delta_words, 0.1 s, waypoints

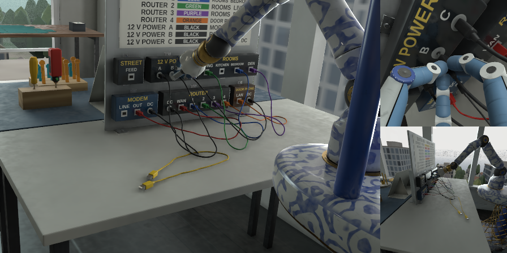R -23 306 1468, -47 52 71, 31 86 -41, 3, tips 0 -3 144, 12 6 145, -11 5 145. Base. Camera 1315, 2 32 95, 100 -7 0

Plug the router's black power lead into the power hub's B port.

R left 2 away 3 tipnear 1 open 2t500509495i476492485m525492484 B500500500
